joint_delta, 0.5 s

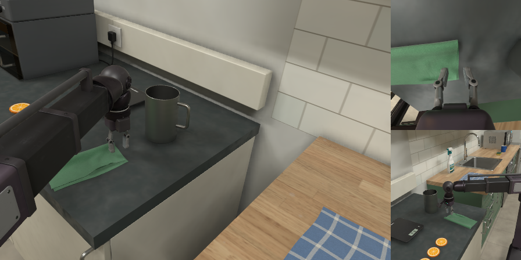R joints 62 122 115 0 -90 -50, 389 -631 889, -1 0 -100, -20 -98 0, 29. Torso joints 584. Camera -189 -206 1398, 51 -68 -53, -76 -65 9

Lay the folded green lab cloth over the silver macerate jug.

T488
